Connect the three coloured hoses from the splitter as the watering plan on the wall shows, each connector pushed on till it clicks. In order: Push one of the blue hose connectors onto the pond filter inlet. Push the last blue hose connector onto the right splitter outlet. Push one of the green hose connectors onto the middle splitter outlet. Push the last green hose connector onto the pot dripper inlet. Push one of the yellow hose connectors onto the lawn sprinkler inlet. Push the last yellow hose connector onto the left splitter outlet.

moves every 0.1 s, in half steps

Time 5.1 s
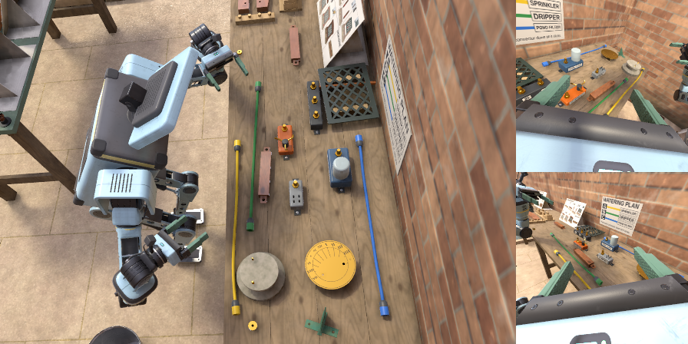C560 R421811378571514569568464437110e352874344 L447809516553531421418496443110e413866580

R500500500500500500489 L500500500500500500489
R506504501 L502502500502500500500
R516512503498496498481 L504504501506502501477
R531524506497492495500 L507506504511502504500
R547534509495490493487 L513510505515504505464
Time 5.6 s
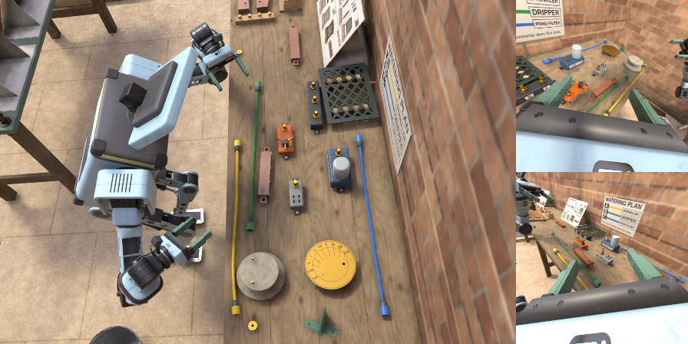C560 R426814379569514571570461440081e353875344 L448810516552537423417498444096e414864581

R561544510492488490500 L519514506521506506500e507466518
R575552511490486490487 L523518509527506507472e502452533
R581554512485484491500 L525522509531508510500e501444537
R585552511481486494488 L527524509533508511488e502442531
R586548507476490495500 L529524510531508510500e504442523
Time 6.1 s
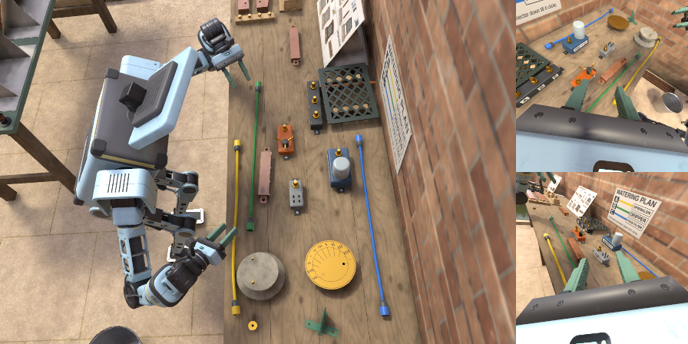C560 R448828383560519578574449456050e360874344 L455815518542561433413505450049e415852588

R583542504472492498494 L527522509531508508495e504444519
R579536502469494502500 L527524509531506508500e506446511
R576528499467496504500 L529524510529506508500e507448505
R569522493466498505500 L527522509527506507500e508452502
R557514489466500507500 L525520509525506507500e509456498
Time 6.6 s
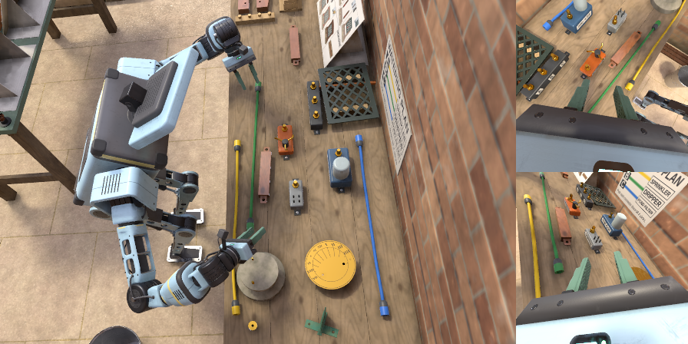C560 R468836383555542572577441476043e371856336 L462822521533580450410510458044e416837591

R548508485467502510500 L523516507523506507500e506458499
R540502482469502510500e555460503 L519516506521504506500e505462497
R535496480469502510500 L519516508519504506500e505464497
R529492479469502512500 L519514506519504506500e505464495
R525488478469502514500 L517514506517504506500e505468493
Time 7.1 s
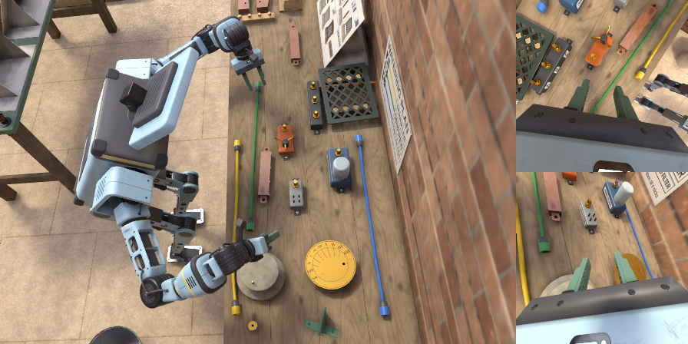C560 R478836377550567555583444493043e387845337 L468826523525590465407512464044e418827590

R519486477473502513500 L513510505516504503500e503474495
R514488482478502510500 L511508504512504502500e503478495
R509490487484502507500 L508506502508502502500e500484498
R504492493491502504500 L506504501506500501500e500490498
R501496496496502501500 Le500494498
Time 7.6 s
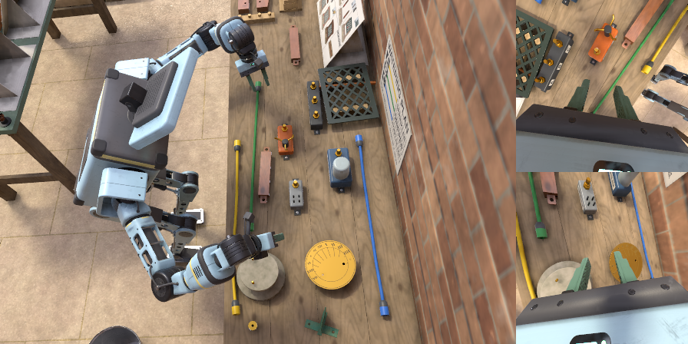C560 R480834374545578543587450500043e397840341 L470827524522594473406513467044e419821589

hold
R500502500
hold
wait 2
B504498500
B511493500
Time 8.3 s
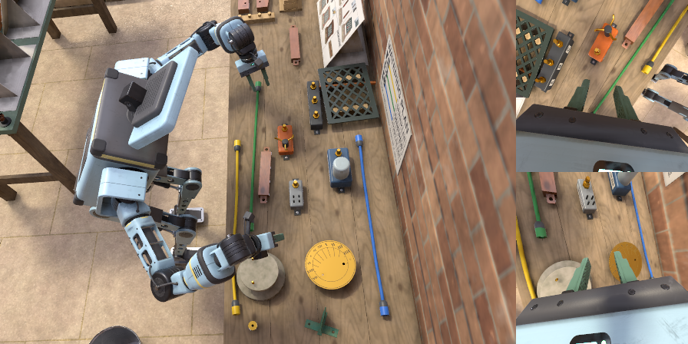C560 R481833374546578543586450499043e397840341 L470827524523594473406513467044e420821588

B520486500
B529480500
B537475500
B543472500
B548469500
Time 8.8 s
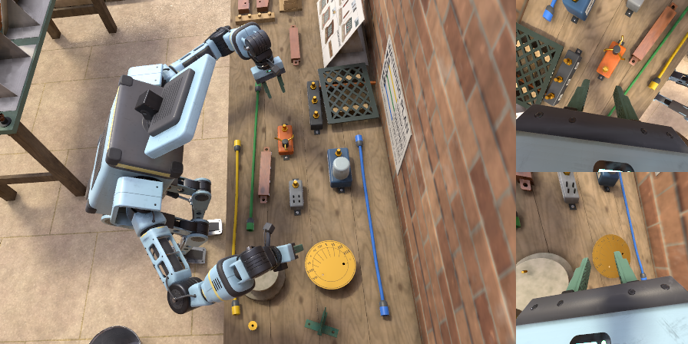C560 R498834363546578543586450499043e414840330 L487827513523594473406513467044e436821577

B551466500
B552465500
B552465500
B551466500
B547469500
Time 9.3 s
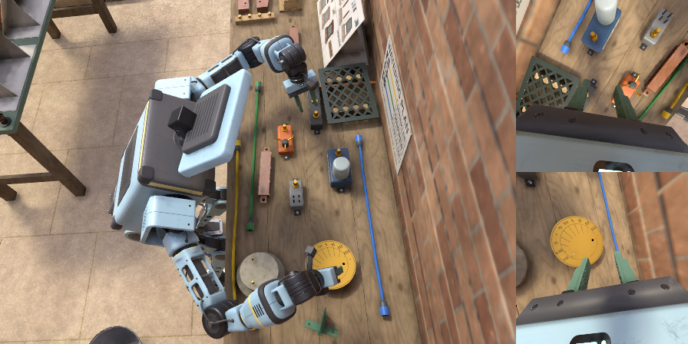C560 R527834344546578543587450499043e443840312 L516828494522594473406513467044e465821559

B542472500
B536476500
B528481500
B520487500
L495498503 B511493500
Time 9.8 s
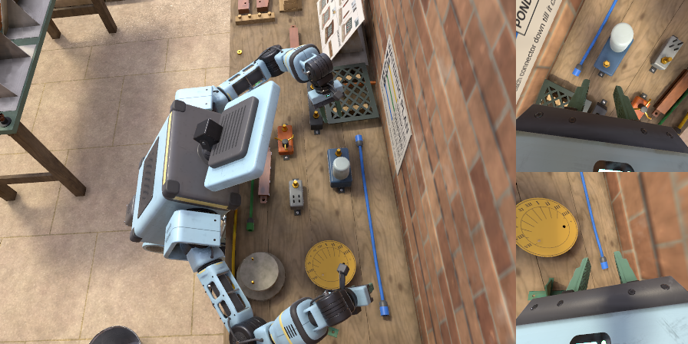C560 R545834333545578543587450499043e461840300 L535828482522594473406513467044e483821548

hold
hold
hold
hold
hold
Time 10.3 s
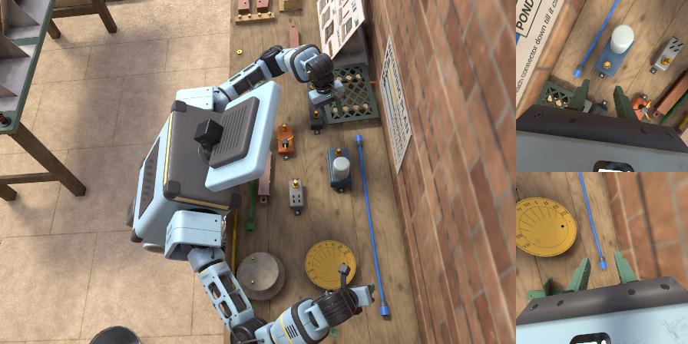C560 R546834333546578543587450499043e462840300 L535827483522594473406513467044e484821547

hold
hold
R504508501496500501500 L504506499504502501500
R510518500491502504500 L511514498507502504500e506490491
R520532500484504509500 L521524498515504505500e507478487
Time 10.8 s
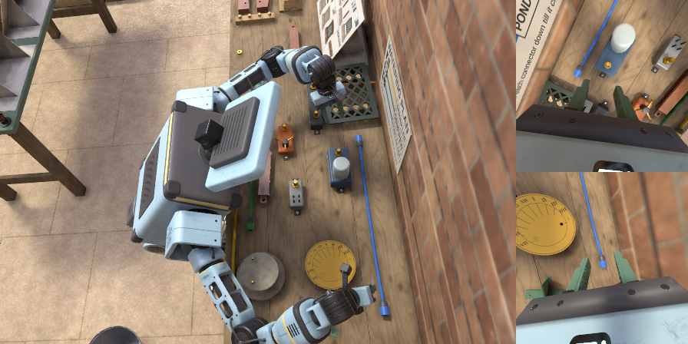C560 R547836332545580540587451501043e463840300 L536829482521595476406513468044e485820546

R526542501475506511500 L526532501521506506500e513470478
R530552504471506513500 L528538504525508507500e516472473
R532556504467508514500e519500516 L529544506529508508500e517472467
R530550502464508515500e541496531 L531542508531506508500e517470467
R529548500466508516500 L528544512531506508500e516476462
